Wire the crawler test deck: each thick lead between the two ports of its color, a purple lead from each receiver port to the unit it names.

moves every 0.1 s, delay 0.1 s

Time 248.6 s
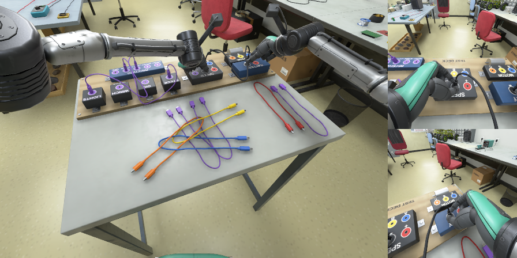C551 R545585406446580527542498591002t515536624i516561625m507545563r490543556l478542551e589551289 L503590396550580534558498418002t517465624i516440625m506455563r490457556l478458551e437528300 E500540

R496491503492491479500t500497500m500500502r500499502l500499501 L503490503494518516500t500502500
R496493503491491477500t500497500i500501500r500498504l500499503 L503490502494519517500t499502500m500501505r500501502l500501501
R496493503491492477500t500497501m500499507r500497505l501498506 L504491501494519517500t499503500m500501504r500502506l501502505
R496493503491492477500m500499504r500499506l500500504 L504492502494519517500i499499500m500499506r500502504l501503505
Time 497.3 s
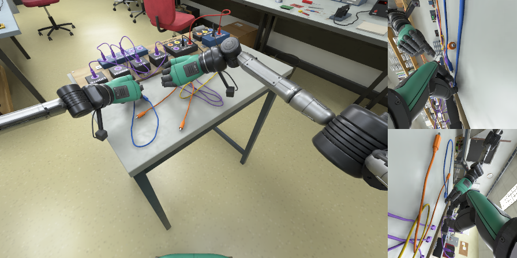C551 R473588376443556560425494434013t515528624i515568626m507544574r490540566l479539560e563560296 L442601374481556581404505474001t514465625i515441627m507457574r490460566l478461560e380551264 E500540

L498499499t503483494i504521492m500500497l501500497
L498492499i504522491m500500497r500500497
R497500499 L495486497m500500497r500500497l501499498
R492499496e501497501 L490479495t502486495i501518493m500500497l501499498
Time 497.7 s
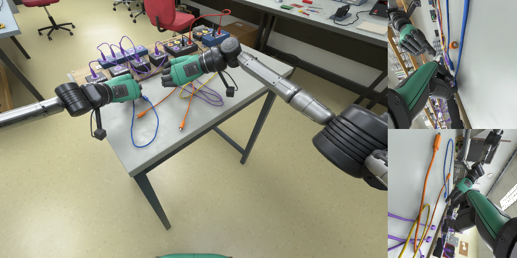C551 R473588376443556559425494434013t515528624i515568626m507544574r490540566l479539560e563560295 L441600374481557580404505474000t514463624i518443626m507457571r490460563l479461557e380550264 E500540

R484499491e499498501 L481482490t502491497i502512496m500500497r500500497l500500498
R478499488e497500500 L472489486t502492498i502511497m500500497l500500498
R471500485e492502500 L468496485m500500497r500499497l500500498
R467502483 L470499486m500500497l500499498
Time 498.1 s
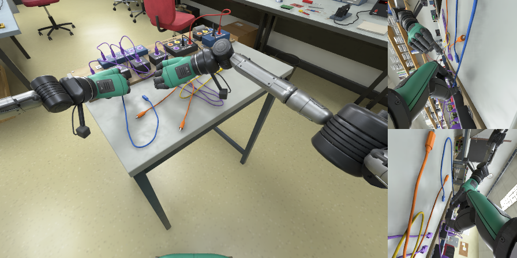C551 R467588372443556560425494434013t515528624i515568626m507544574r490540566l479539560e562560296 L433593369481556580404505473000t514465624i516443626m507456566r490460559l479460554e376544259 E500540

R468506483 L477499489i501510496m500499498l500499498
R475513487500500499500 L484500492
R484516491 L490500495t501490497i501509497r499499499
R493515496
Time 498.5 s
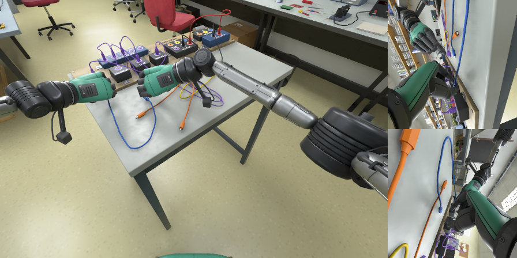C551 R456591367443557559425495434013t515528624i515568626m507544574r490540566l479539560e558562296 L425593366481556580404505473001t515465625i516444626m507456564r490459558l478459552e372540252 E500540

R499511499
hold
hold
hold
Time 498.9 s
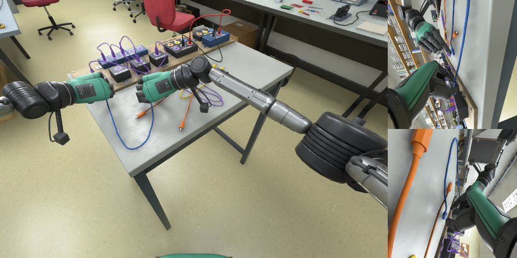C551 R454595366443557559425495434013t515528624i515568626m507544574r490540566l479539560e556564295 L424593365481556580404505473001t515465624i516443626m507456564r490458557l478459552e372540251 E500540

hold
R501501501500507500500t500499500
R501503502501514501500t501504499i501495499m500500499r500500499l500500499
R501506501501515501500t500500501i500499500m500500501r500500501l501500500
R501509500500511501500t500502500i500498500m499500500r500499500e509498499 L500500500500501500500
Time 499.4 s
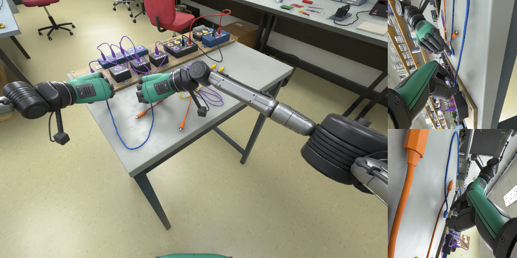C551 R455596366450556566418495443011t515529623i516565625m507544573r490540565l478539559e559564294 L424593365481556580404505473001t515465624i516443626m507456564r490458557l478459552e372540251 E500540

R500510500500506500500t501508498i501492498m500500498r500500498l500500498 L500500500
R500509500t500502500i500499500m500500501r499500500l500501500
R500506500t501506499i501495499m500500499r500500499l500500499
Rt500495502i499506502m500500502r500500501l500500501
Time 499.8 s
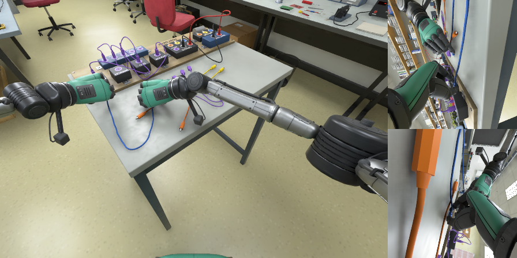C551 R455600367456556570414495449004t514533623i516562625m506544573r490540565l479539559e561564294 L424593365481556580404505474001t515465624i516443626m507456564r490458557l478459552e372540251 E500540

Rt501494502i499505501
R500502500t501493502m500500501r500500501
Rt502494501i499503500
R500502500499500500500
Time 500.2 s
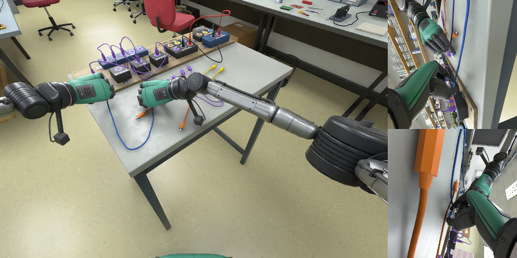C551 R455600367455556570414495449009t513530624i515566626m506544574r490540566l478539559e561565294 L424593365481556580404505474001t515465624i516443626m507456564r490458557l478459552e372540251 E500540

R501503500t504495500
R501504500t504496501i500499500
R501504501499500500500t505496501i500499500
Rt504498501
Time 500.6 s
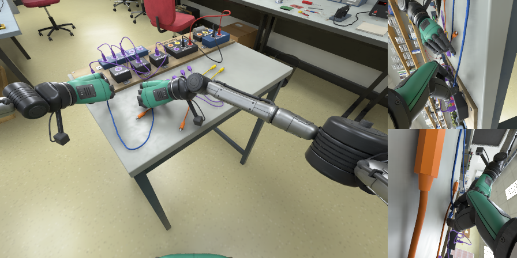C551 R455600367455556570414495449012t512528624i515567626m506544574r490540566l478539559e561565294 L424593365481556580404505474001t515465624i516443626m507456564r490458557l478459552e372540251 E500540

Rt503505499i501494498m500500499r500500499
Rt504510498i502489497m500500497r500500497l501500497
R501503501t504511497i502489497
R501501500t504514496i503486496m500500497r500500497
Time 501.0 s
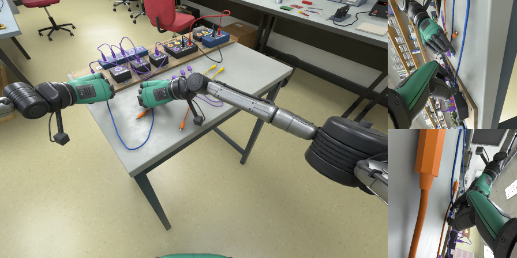C551 R455600367455556570414494449004t513534623i515562624m506544572r490540564l479539558e561565294 L423593365481556580404505474001t515465624i516443626m507456564r490458557l478459552e372540251 E500540

R501499500i502487496m500500497r500500497l501500498
R501499500t502509497i502487496m500500497l501501498
Rm500500497r500500497l500500498
Rt501505499i501493498m500500497l500500498
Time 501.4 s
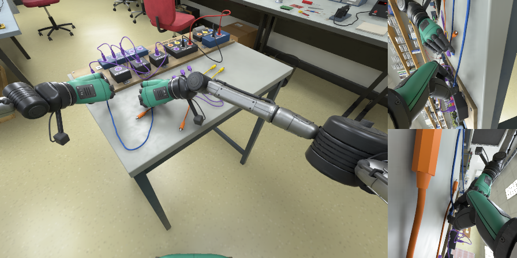C551 R455600367455557569414494449000t514537622i516559624m507544569r490540561l479540555e561565294 L424593365481556580404505474001t515465624i516443626m507456564r490458557l478459552e372540251 E500540

Rt501501500i500498499m500500497r500501497l500500498
Rm500500497l500501498
Rt501504499i500497499m500500497
Rm500501498r500501499l500501499
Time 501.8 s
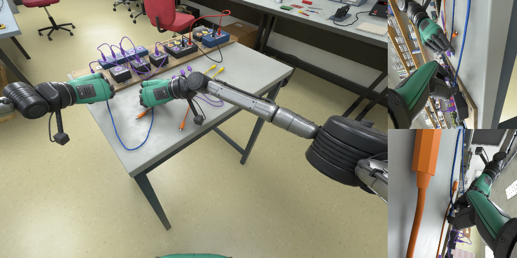C551 R455600367455557569414494449001t514536623i516559624m507544565r490541558l479540552e561565294 L424593365481556580404505474001t515465624i516443626m507456564r490458557l478459552e372540251 E500540

Rr500501499l500501499
Ri501496499
Rt501503499r499501499
hold
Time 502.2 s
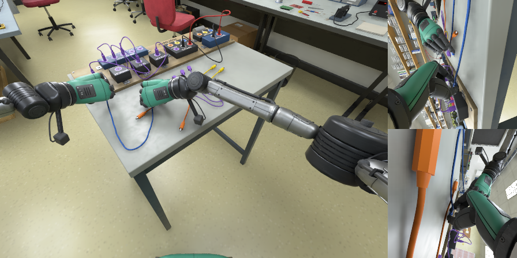C551 R455600367455557569414494449001t514536623i516559624m507545564r490542557l478541551e561565294 L423593365481556580404505474001t515465624i516443626m507456564r490458557l478459552e372540251 E500540

R500495500 L502497500499500500500
R500488500499501500500r500501500 L505492500498499500500
R503476500498504499500 L509484500496499499500
R507467501495509498500 L512478500493498499500
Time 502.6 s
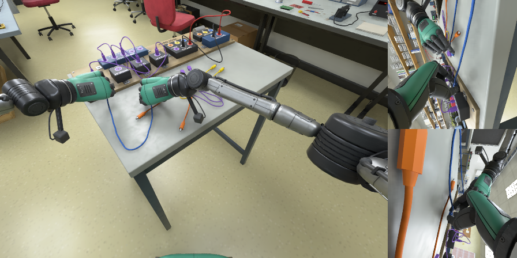C551 R455597367456557569414494450001t515536623i516559624m507545564r490542556l478541551e561564294 L425592365481558579404505473001t515465624i516443626m507456564r490458557l478459552e372539251 E500540

R514457502492515497500t500505499i500495499e519454511 L515471500491497498500e503488510
R523451504489520497500 L519466500488496497500
R531447505487523498500t500506498i500493498 L522460500486495495500t500490497r500499500
R536448505486525500500t501508497i502492497m500500499r500500499 L525456500485493493500
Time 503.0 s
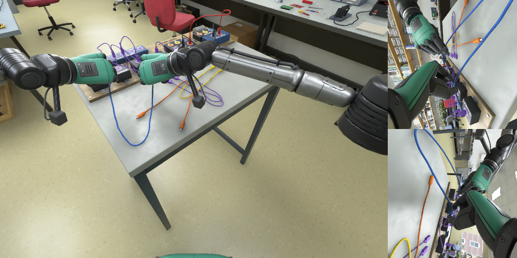C551 R463580368474567570405494471001t514536623i516559625m507545563r490543557l478541551e568548298 L431580365480569570405505469001t515465624i516443626m507456564r490458557l478459552e373535255 E500540

R533454505485527503500t501506498i501493498 L523458501484490491500
R524464504484528506500t501503499i501496499 L518465502483488488500
R516474503483529509500t501505499i501495499 L512474503483486485500
R513479502483529511500t500503499i500496499 L509479503484484483500
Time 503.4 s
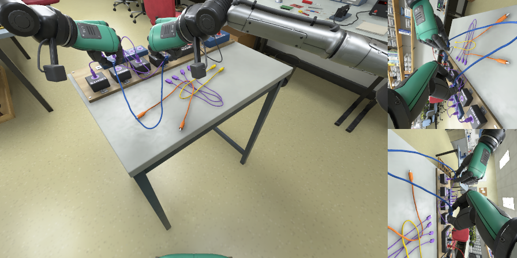C551 R475564370495580560401487509001t514536623i516559625m507545563r490543556l478541551e574535298 L439565366483585550411509454000t514465624i516443626m507456564r490458557l478459552e377530263 E500540

R513480502484529513500t500504499m500500501e502489499 L508480502485483482500
R514480501486528515500t500505499i500495499e505490498 L508480502486483482500
R515480501486528517500t501505499 L507480501487482482500e505491506
R515481501486528517500 L508481501488482482500e504491504
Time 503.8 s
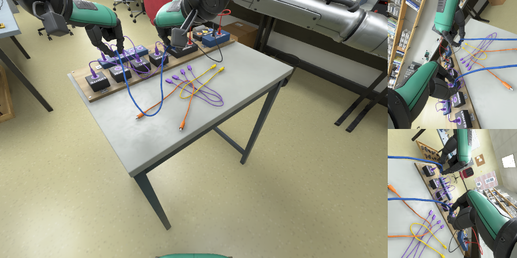C551 R481557370500590543416476549001t514536623i516559625m507545563r490543556l478541551e575530297 L443558366497596528428517433000t513465624i516443626m507456564r490458557l478459552e380527268 E500540

R515481501486528517500 L507481502489482482500
R514481501487527517500t501506499i501494498r500500501 L507482502488482482500
R515482501487527517500 L507482501488482482500
R515482501487528517500 L507482501488482482500
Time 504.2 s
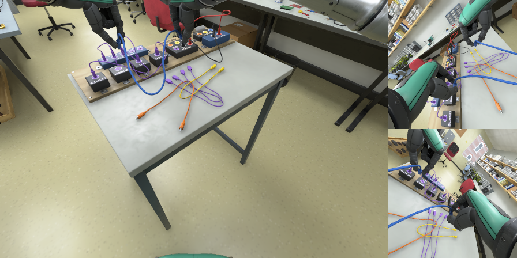C551 R486550370491596526448473581001t514536624i516559625m507545563r490543556l478541551e577529297 L447551366516598514452520414000t513465624i516443626m507456564r490458557l478459552e382525270 E500540

R516481501486528517500 L506482501488482482500
R515481500486527517500t501508498i501493498 L507482500488482482500
R515481500487527517500t501507498i501494498e502492498 L507482500488482482500
R516482500487528517500t501508497i501492498r500500499 L507483500488482482500
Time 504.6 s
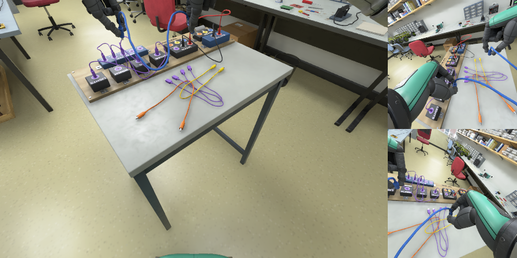C551 R491543370478596515483481597000t514536624i516559625m507545563r490543557l478541551e577527296 L450544366535593505476514404000t513465624i516443626m507456564r490458557l478459552e383523270 E500540

R515483500488525515500t501506498i501494498 L506485500490484485500
R512486499490519512500 L505488500493488489500
R508490499494512508500 L504491500496493493500
R504495500497506504500 L502495500498497497500t503490497
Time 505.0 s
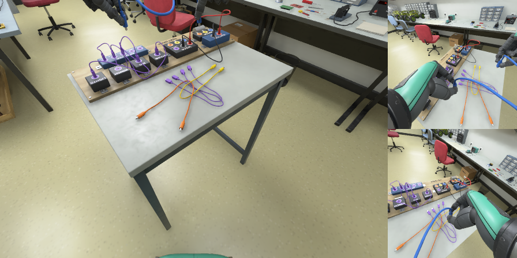C551 R497536370461592510521499598000t514537624i516559625m507545563r490542556l478541551e578525296 L453538366554584503501503400000t513465624i516443626m507456564r490458557l478459552e384522271 E500540

hold
hold
hold
hold
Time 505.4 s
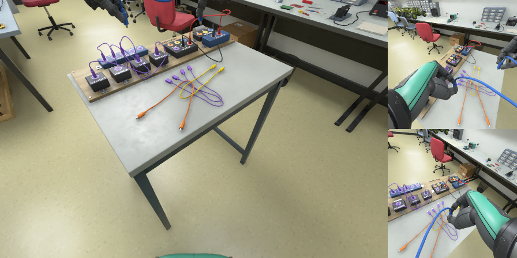C551 R497535370459591509524501597000t514537624i516559625m507545563r490542556l478541551e578524296 L453537366555583503502501400000t514464624i516443626m507456564r490458557l478459552e384522271 E500540

L500500499
hold
hold
hold
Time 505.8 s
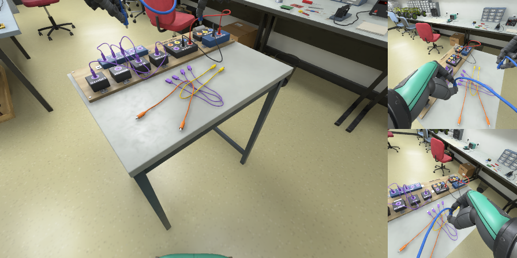C551 R497535370460591509524500597000t514537624i516559625m507545563r490542556l478541551e577524296 L453537366555583503502502400000t514464624i516443626m507456564r490458557l478459552e384522271 E500540

B502498502
B505494506
B509489510
B513484514
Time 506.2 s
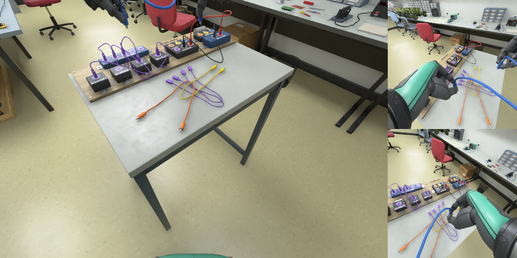C551 R497535370460591510524500597000t514537624i516559625m507545563r490542556l478541551e578525296 L453537366556583503502502400000t514464624i516443626m507456564r490458557l478459552e384522271 E500540

B517480518
B521476522
B524473525
B527469529
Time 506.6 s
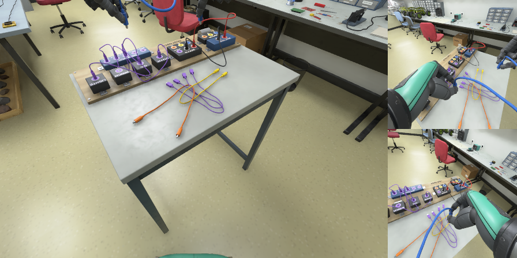C551 R497535370460591510524500597000t514537624i516559625m507545563r490542556l478541551e577524294 L453537366555583503502502400000t514464624i516443626m507456564r490458557l478459552e383522271 E500540

B530466532
B533463535
B536461537
B538458540
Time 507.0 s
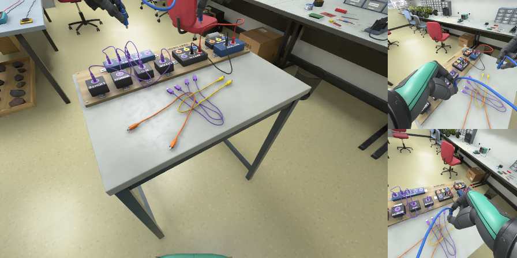C551 R497535370460591510524500597000t514537624i516559625m507545563r490542556l478541551e577524293 L453537366555583503502502400000t514464624i516443626m507456564r490458557l478459552e382522271 E500540

B540456542
B541454543
B542453544
B543452545
